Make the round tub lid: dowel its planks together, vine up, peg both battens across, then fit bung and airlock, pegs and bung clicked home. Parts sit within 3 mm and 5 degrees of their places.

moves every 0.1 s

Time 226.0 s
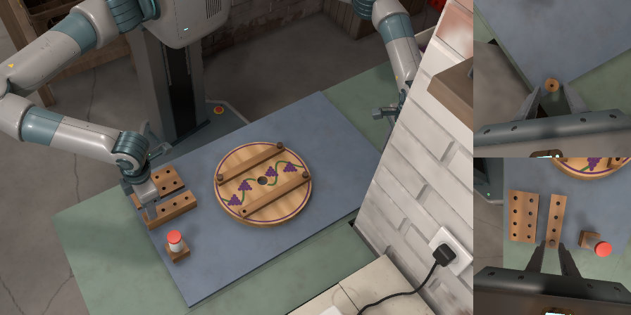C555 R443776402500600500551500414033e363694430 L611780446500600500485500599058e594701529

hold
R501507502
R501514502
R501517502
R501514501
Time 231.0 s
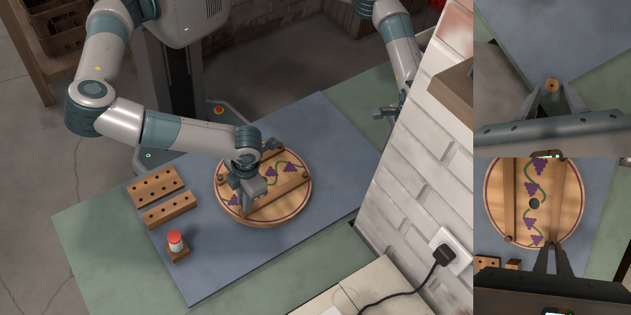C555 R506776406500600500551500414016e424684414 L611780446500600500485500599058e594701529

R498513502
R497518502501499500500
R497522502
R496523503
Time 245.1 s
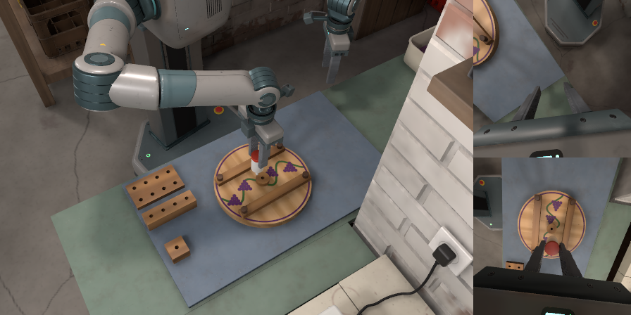C555 R516755429499600500552500414036e432670418 L571760512500600500493500600060e615680584

R518524518
R509525509e516511499
R503521504
R500516501
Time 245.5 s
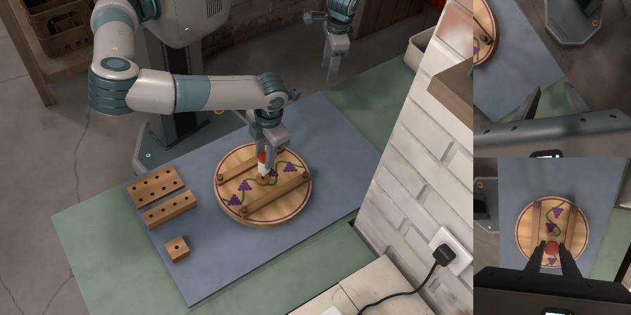C555 R519763433500600500552500414036e438673418 L571760512500600500493500600060e615680584

R499509501
hold
hold
hold
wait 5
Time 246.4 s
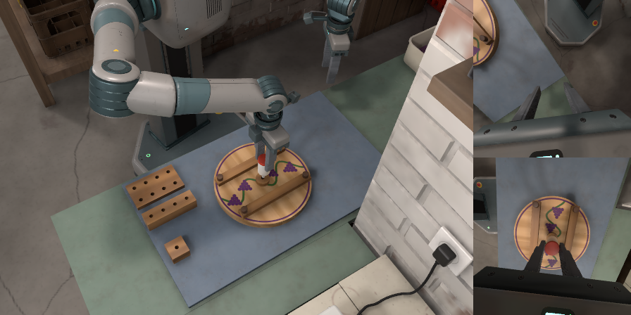C555 R519765433500600500552500414036e439674418 L571760512500600500493500600060e615680584

R498500500 L499499500
hold
L498499500
hold
hold
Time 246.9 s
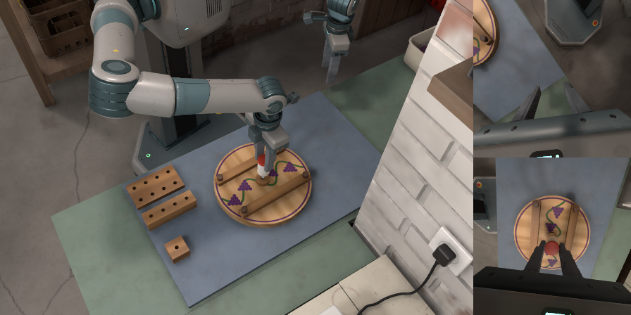C555 R519765432500600500552500414036e438675418 L571760512500600500493500600060e615680583

hold
R499501500
R499503500
R499505501
R498507501
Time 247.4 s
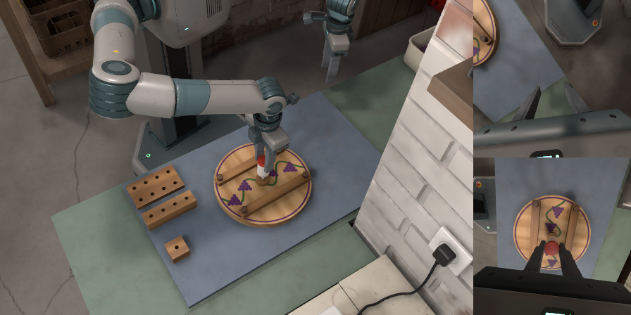C555 R519766432500600500552500414036e438675418 L571760512500600500493500600060e615680583

R498509501
R498510501
R499510501
R499510501500500501500
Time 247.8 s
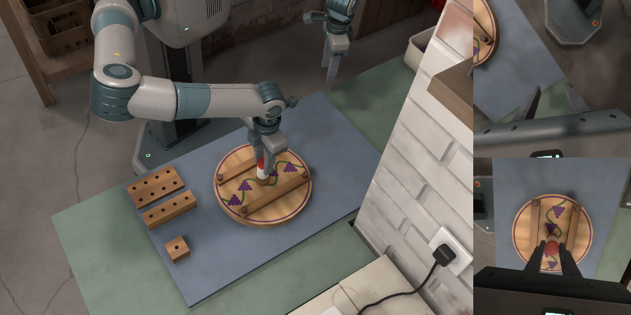C555 R519770433500600500552500414036e439677417 L571760512500600500493500600060e615680583

R499510500
R499509500
R499506501
hold
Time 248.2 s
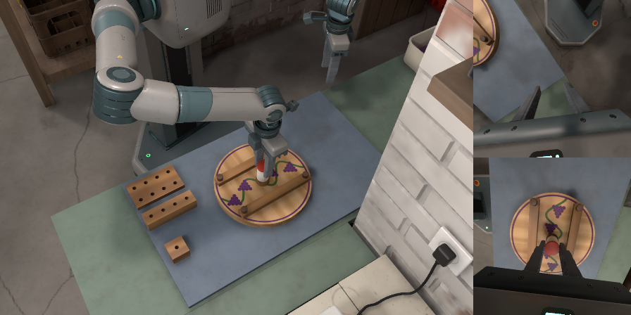C555 R519772432499600500552500414036e440679417 L571760512500600500493500600060e615680583

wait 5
R499500501
R499499501
hold
R499499501500500500513
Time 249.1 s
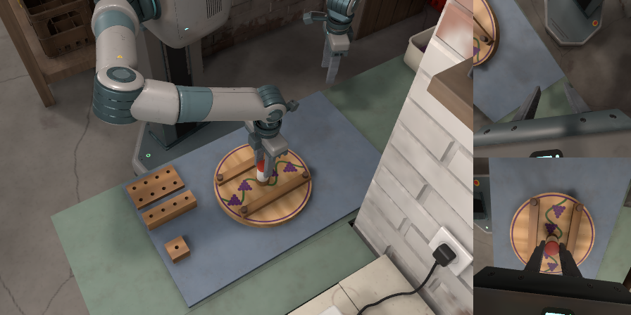C555 R519772432499600500552500414036e440679417 L571760512500600500493500600060e615680583

hold
hold
hold
R499497500
R499486500
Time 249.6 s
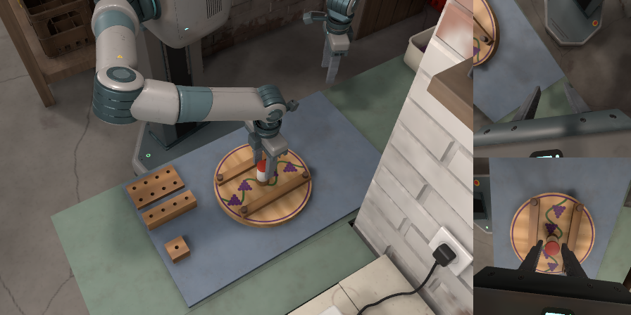C555 R519772432499600500552501414049e440679417 L571760512500600500493500600060e615680583

R499473500
R499459501e495479505
R498452501e493475506
R493450500
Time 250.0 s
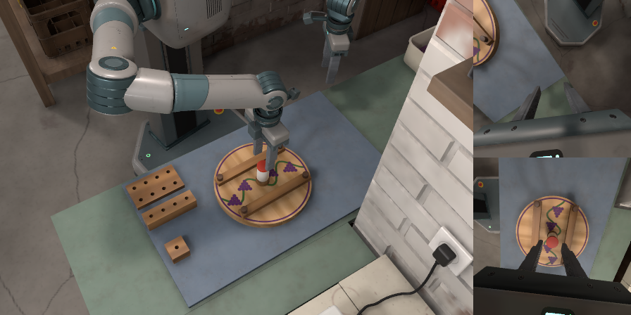C555 R519759432499600500552500414049e438673418 L571760512500600500493500600060e615680583

R484454500500500500503
R467466498
R451477497500500500509
R439486495e440498498 L499499500
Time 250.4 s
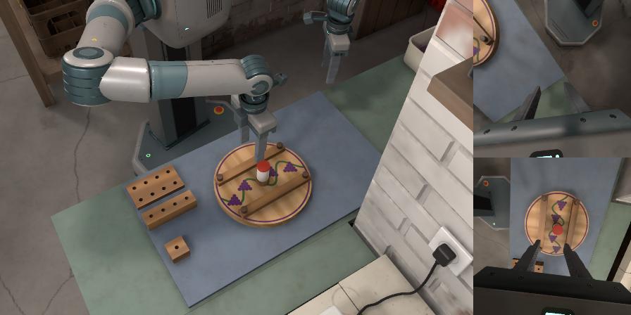C555 R508749432500600500552500414061e427667419 L571760512500600500493500600060e615680583

R434490495500500500510e435502500
R436493496e437505502
R441494497500500500508e441508504
R448495497e449509505
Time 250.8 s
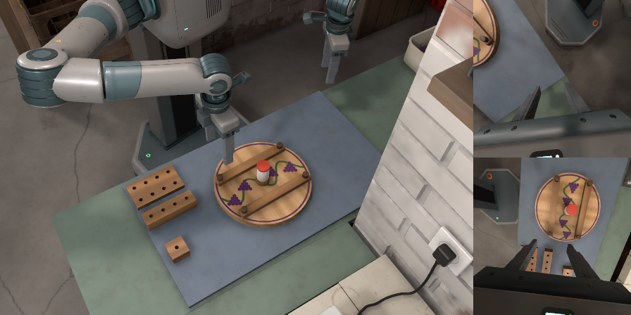C555 R487746430501600499552499414079e406668419 L571760512500600500493500600060e615680583

R455495498500500501506e456510505
R462496498e464507506
R469496499501500501506
R476497499
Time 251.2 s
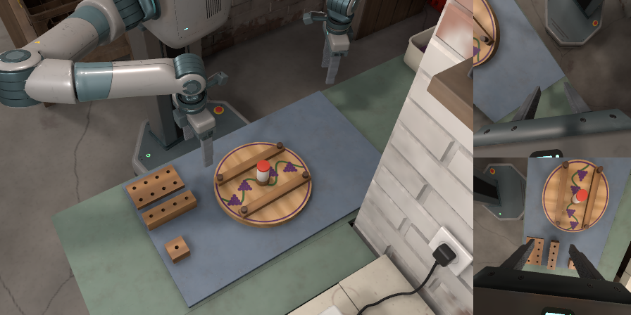C555 R475745429500600500552500414091e392671422 L571760512500600500493500600060e615680583

R482497500
R488498500
R494499501
hold
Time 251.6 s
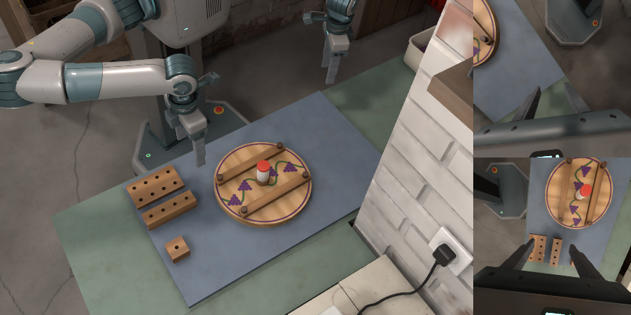C555 R471745429500600501552500414091e387672423 L571760512500600500493500600060e615680583

hold
hold
hold
hold
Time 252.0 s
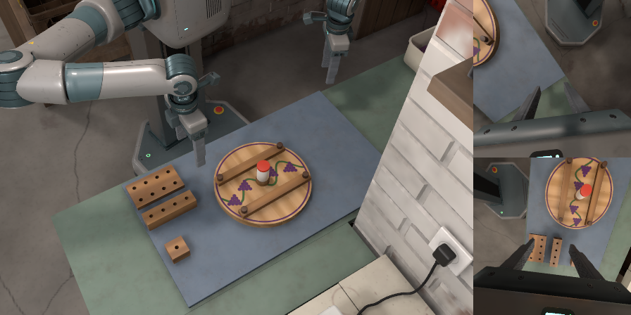C555 R471745429500600501552501414091e387672423 L571760512500600500493500600060e615680583

hold
hold
hold
hold
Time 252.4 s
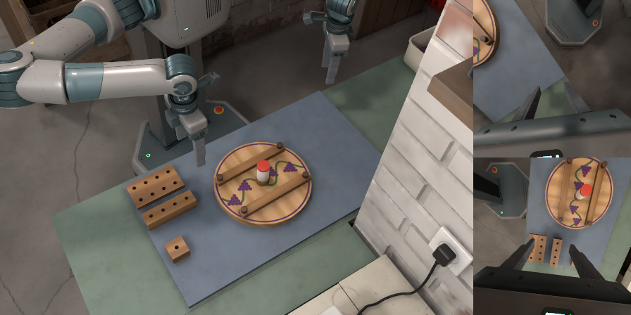C555 R471745429500600501552501414091e387672423 L571760512500600500493500600060e615680583

done
